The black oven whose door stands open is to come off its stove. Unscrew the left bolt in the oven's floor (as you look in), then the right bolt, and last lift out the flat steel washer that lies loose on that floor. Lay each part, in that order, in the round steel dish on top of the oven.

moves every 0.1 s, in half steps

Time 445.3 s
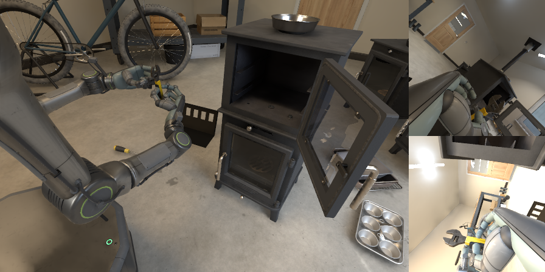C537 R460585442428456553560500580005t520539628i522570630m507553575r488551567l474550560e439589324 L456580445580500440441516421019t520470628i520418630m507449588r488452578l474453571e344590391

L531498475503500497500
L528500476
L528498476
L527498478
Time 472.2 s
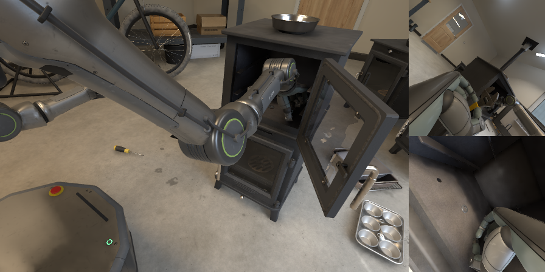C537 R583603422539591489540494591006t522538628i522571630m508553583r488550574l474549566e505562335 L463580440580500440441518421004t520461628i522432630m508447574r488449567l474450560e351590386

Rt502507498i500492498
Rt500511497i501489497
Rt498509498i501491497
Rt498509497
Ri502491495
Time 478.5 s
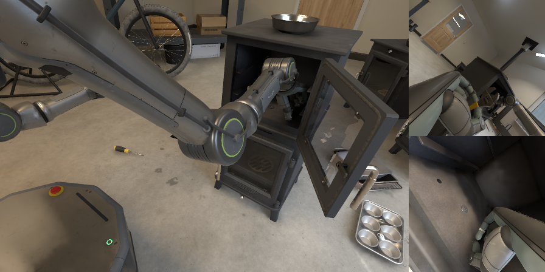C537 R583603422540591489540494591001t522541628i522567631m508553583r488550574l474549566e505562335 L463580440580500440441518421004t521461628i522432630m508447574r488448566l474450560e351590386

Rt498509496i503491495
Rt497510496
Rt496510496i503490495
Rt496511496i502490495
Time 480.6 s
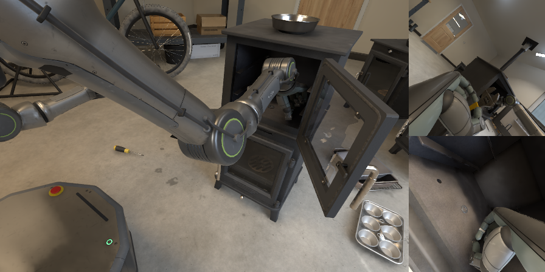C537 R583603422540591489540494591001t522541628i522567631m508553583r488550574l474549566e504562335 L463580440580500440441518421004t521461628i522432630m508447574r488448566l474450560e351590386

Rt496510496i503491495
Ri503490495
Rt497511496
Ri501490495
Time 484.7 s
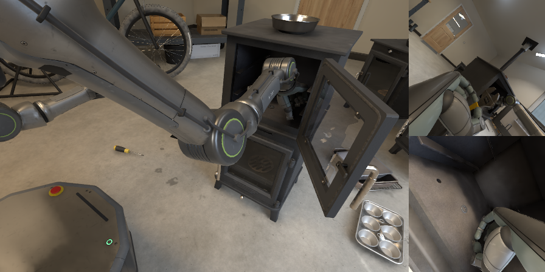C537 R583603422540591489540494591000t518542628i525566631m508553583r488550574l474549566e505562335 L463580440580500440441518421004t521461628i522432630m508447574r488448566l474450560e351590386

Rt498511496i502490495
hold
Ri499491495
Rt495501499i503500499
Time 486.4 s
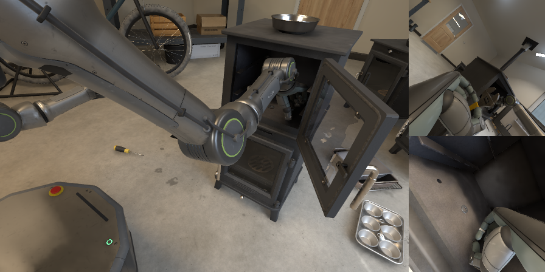C537 R583603423539591489540494591001t522541628i522567631m508553583r488550574l474549566e504562335 L463580440580500440441518421004t521461628i522432630m508447574r488448566l474450560e351590386

Rt496510496i503491495
Rt496511496i503491495
Rt496511496i502490496
Rt498511496
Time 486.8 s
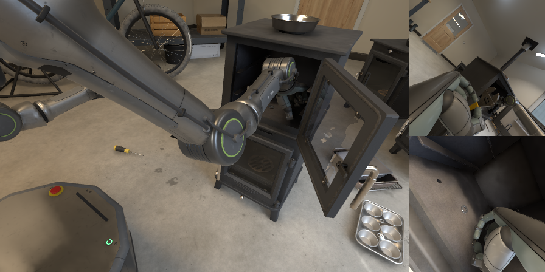C537 R583603422540591489540494591000t517543628i528566630m508553583r488550574l474549566e504562335 L463580440580500440441518421004t521461628i522432630m508447574r488448566l474450560e351590386

Rt499511496
Rt495502499i502499499
Rt493500499i503502499
Rt494499499i503503499
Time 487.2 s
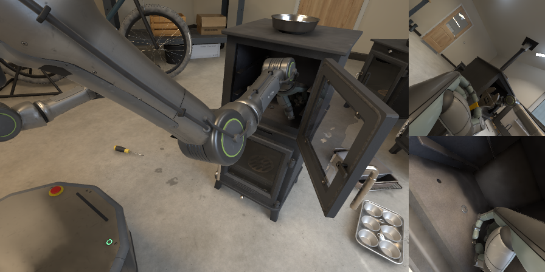C537 R583603422540591489540494591000t512543628i531564630m508553583r488550574l474549566e504562335 L463580440580500440441518421004t521461628i522432630m508447574r488448566l474450560e351590386

Rt499497499i500505500
Rt506495500i495506501
Rt512496500i491506501
Rt512497500i491503501
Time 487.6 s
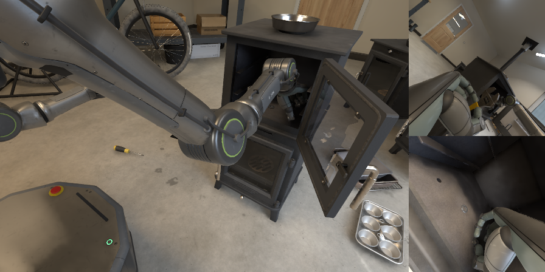C537 R583603422539591489540494591005t516539628i527571630m508553583r488550574l474549566e505562335 L463580440580500440441518421004t521461628i522432630m508447574r488448566l474450560e351590386

Rt507501500i495499500
Rt503506498i499493498
Rt500511497i501489497
Rt498510497i501490497
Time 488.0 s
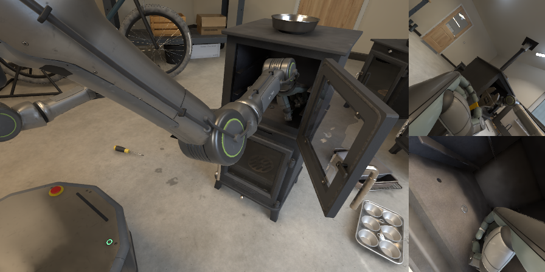C537 R583603422539591489540494591001t523541627i522568630m508553583r488550574l474549566e505562335 L463580440580500440441518421004t521461628i522432630m508447574r488448566l474450560e351590386

hold
Ri502491496
Rt498509496i503491495
Rt496510496
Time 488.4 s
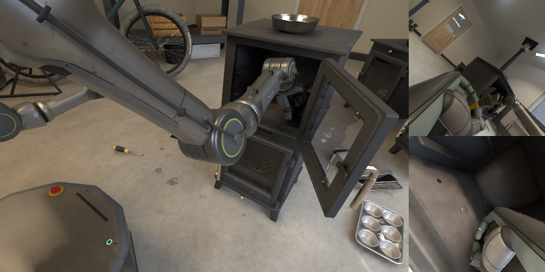C537 R583603422540591489540494591000t522542628i524567631m508553583r488550574l474549566e504562335 L463580440580500440441518421004t521461628i522432630m508447574r488448566l474450560e351590386

Ri503491495
Rt496511496i502490495
Rt498511496
Rt499512496
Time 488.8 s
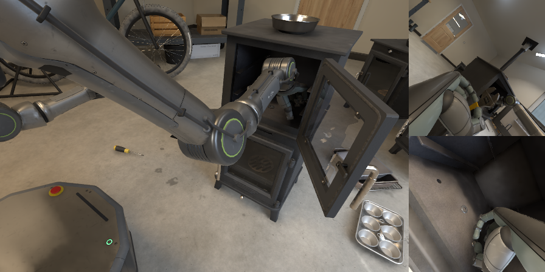C537 R583603422540591489540494591000t516543628i529565630m508553583r488550574l474549566e504562335 L463580440580500440441518421004t521461628i522432630m508447574r488448566l474450560e351590386

Rt500510497i498492497
Rt498506498i500495498
Rt494501498i503500499
Rt493499498i504503499
Rt497498499i502504500
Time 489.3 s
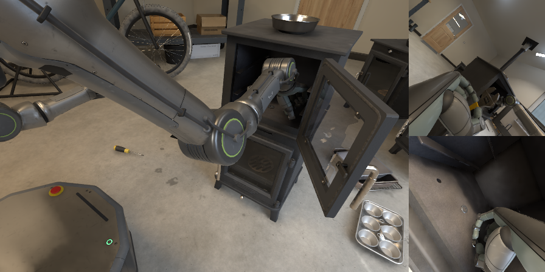C537 R583603422540591489540494591000t511543627i531565629m508553583r488550574l474549566e505562335 L463580440580500440441517421004t521461628i522432630m508447574r488448566l474450560e351590386

Rt503496500i498506501
Rt508496500i493506501
Rt509497500i492504501
Rt499500500i501500500
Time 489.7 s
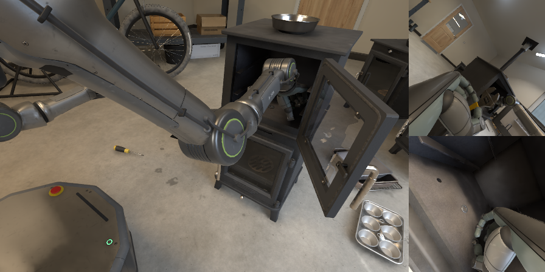C537 R583603422539591489540494591006t517539627i525571630m508553583r488550574l474549566e505562335 L463580440580500440441517421004t521461628i522432630m508447574r488448566l474450560e351590386

Rt502500501i499501500m500499504r500500502l500499502
Rt503499501i496502500m499499505l501498504
Rt505502500i494499499r500498504l500498504
Rt502506500i497495500m500500502
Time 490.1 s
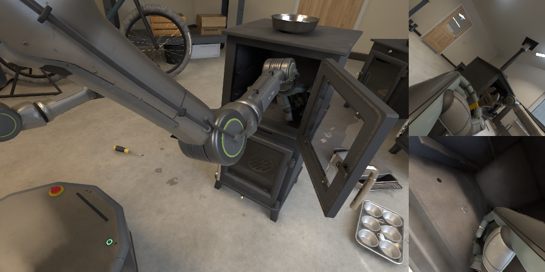C537 R583603422539591489540494591006t520538628i522572630m507552588r488549577l475547570e505562335 L463580440580500440441518421004t521461628i522432630m508447574r488448566l474450560e351590386

hold
Rt500499500i500495500
Ri501494499
Rt500502498i500497498l501500500
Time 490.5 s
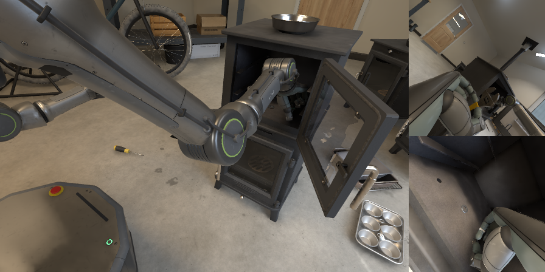C537 R583603422540591489540494591002t521540628i522567631m508552588r488548578l474546570e505562335 L463580440580500440441518421004t521461628i522432630m508447574r488448566l474450560e351590386

Rt501506497i501497497m500500497r500500497l501501498
Ri501497497m500500496l501501497
Rt501507498i501494497r500500496
Rm500500496r500500497l501500497
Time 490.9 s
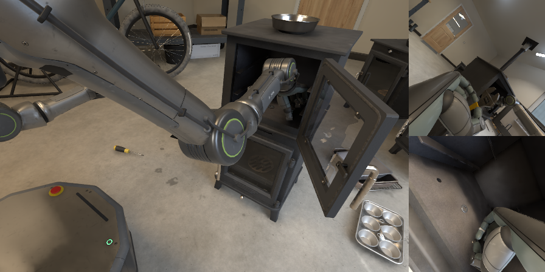C537 R583603422539591489540494591000t521542627i522568630m508552585r488548575l475547568e505562335 L463580440580500440441518421004t521461628i522432630m508447574r488448566l474450560e351590386

Rt501507498i501493496m500500496r500500497l500501497
Ri502492496m500500496r500500497
Rm500500496r500501497l500501497
hold
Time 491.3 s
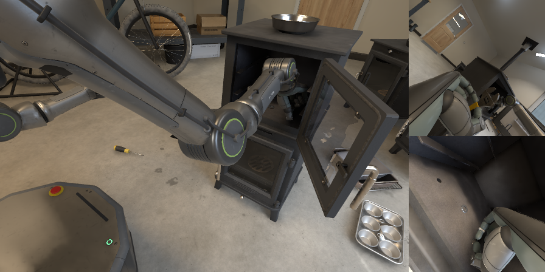C537 R583603422540591489540494591000t521542628i522567631m508552579r488548571l474548564e505562335 L463580440580500440441518421004t521461628i522432630m508447574r488448566l474450560e351590386

Rm500500496r500501497l500501497
hold
Rm500501498r500501497l500501498
hold
Rm500502499r499502499
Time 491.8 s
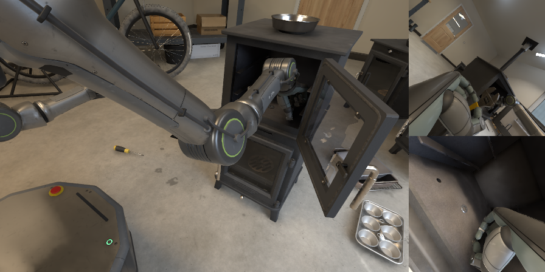C537 R583603422539591489540494591001t521542628i523567631m508553575r488550567l474550561e505562335 L463580440580500440441518421004t521461628i522432630m508447574r488448566l474450560e351590386

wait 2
Rt501506497i501495497m500499501r500499501l500500501
Rt500497500i500503500m500499503r500499502l500499502
Rt500496500i500505500m500499503r500499503
Rm500500503l501499502
Rt502498500i499502500m500500503r500500502l501500502
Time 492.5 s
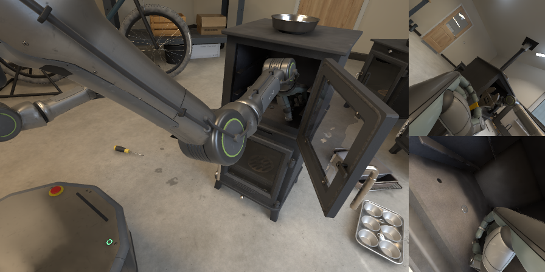C537 R583603423539591489540494591006t521539628i523572630m508553578r488549570l474549563e505562335 L463580440580500440441517421004t521461628i522432630m508447574r488448566l474450560e351590386

Rr500500502l501500502
R498496499t502499500m500500502
Rt501502500i500497500m500500502r500499502l500500501
Rt501507498i501493498l500500501
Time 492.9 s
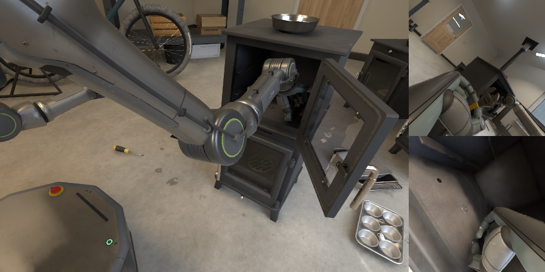C537 R583603422539591489540494591005t523539627i522570630m508553581r488549573l474549565e505562335 L463580440580500440441518421004t521461628i522432630m508447574r488448566l474450560e351590386

Rt500511497i501489497
Rt498510498i501490497m500500501r500500501l501500501
hold
Rt498509497i502491496
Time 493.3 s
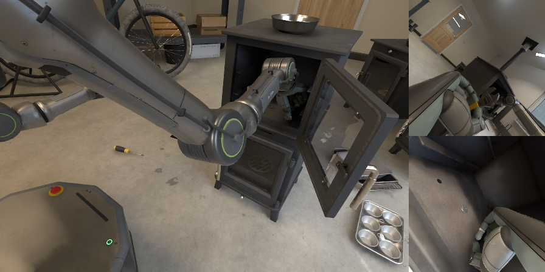C537 R583603423540591489540494591001t522541629i522567631m508553582r488549574l474548566e504562335 L463580440580500440441518421004t521461628i522432630m508447574r488448566l474450560e351590386

Rt497509496i503491495
Rt496510496
Rt496511496i503491495m500500501
Rt496511496i502491496r500500501
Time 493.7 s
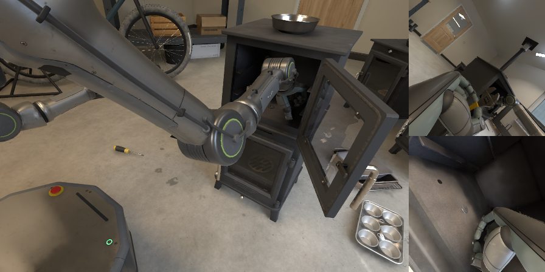C537 R582603423540591489540494591000t519542628i526566631m508553583r488549574l475548566e504562335 L463580440580500440441518421004t521461628i522432630m508447574r488448566l474450560e351590386

Rt497512496i501490496l500500501
hold
Rt495503499i502498499
Rt494501499i504501499
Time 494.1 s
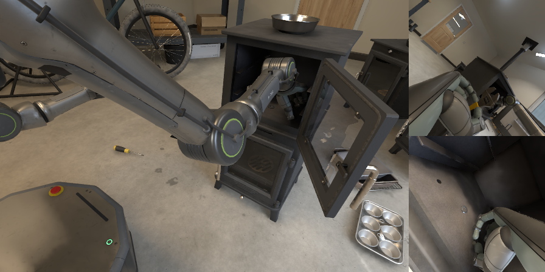C537 R583603422540591489540494591000t514543629i530564631m508553583r488549575l474548567e504562335 L463580440580500440441518421004t521461628i522432630m508447574r488448566l474450560e351590386

Rt494499499i504503499
R500500500500500500500t499497499i502504500
Rt504495500i497506501
R498498499t510495499i492506501 L498498499
